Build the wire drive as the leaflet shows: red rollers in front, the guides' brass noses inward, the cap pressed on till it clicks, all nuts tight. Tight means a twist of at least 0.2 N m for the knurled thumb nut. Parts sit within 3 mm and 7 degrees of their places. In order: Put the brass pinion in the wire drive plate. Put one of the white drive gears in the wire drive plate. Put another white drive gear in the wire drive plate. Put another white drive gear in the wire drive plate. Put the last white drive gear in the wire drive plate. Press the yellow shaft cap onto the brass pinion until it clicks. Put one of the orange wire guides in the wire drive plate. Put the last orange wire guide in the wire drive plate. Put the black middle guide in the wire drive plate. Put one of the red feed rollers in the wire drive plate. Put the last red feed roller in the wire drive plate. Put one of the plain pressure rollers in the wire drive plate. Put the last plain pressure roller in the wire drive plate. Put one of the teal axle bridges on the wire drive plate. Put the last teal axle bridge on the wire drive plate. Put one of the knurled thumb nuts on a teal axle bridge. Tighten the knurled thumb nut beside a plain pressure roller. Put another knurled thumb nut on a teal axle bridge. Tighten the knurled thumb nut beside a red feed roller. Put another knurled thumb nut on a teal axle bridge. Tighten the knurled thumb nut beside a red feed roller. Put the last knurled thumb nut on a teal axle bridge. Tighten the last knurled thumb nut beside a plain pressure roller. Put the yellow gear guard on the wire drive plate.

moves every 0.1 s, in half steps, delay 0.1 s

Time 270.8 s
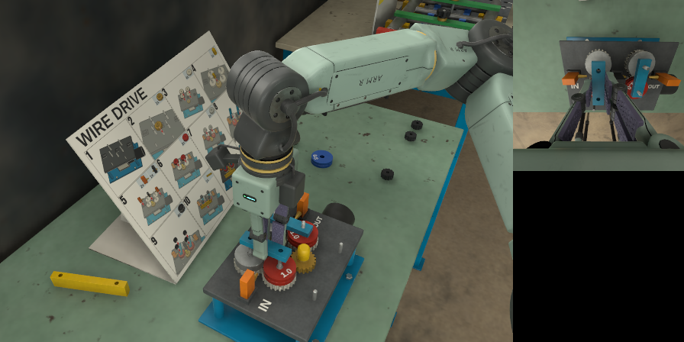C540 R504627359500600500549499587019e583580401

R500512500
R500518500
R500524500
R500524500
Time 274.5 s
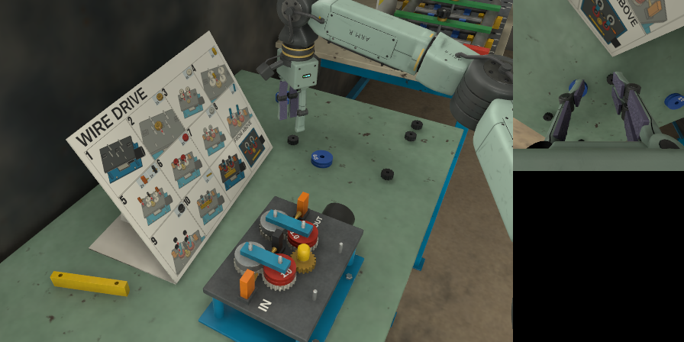C540 R522644464500600499456501590046e588598406

R500548520504484499500
R499532506
hold
hold
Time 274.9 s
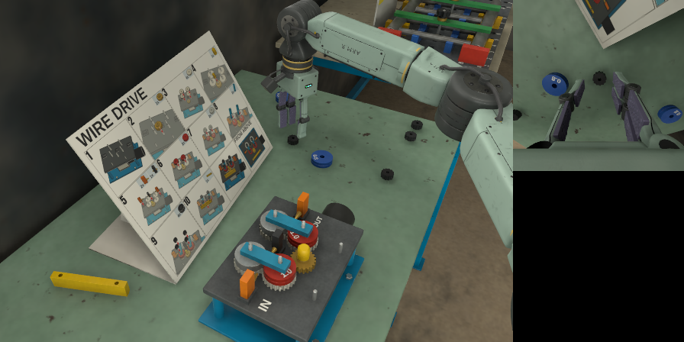C540 R522652468500600500447500585046e587601406

hold
R500514502
R501526504
R500528502
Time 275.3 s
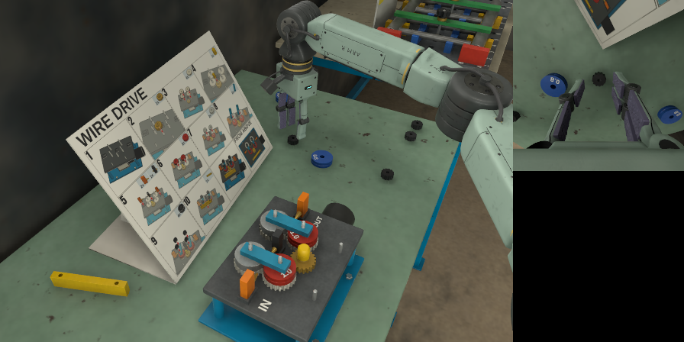C540 R522654468500600500447500585046e588602407

R500524500
R500520500
R500518500
R500512500
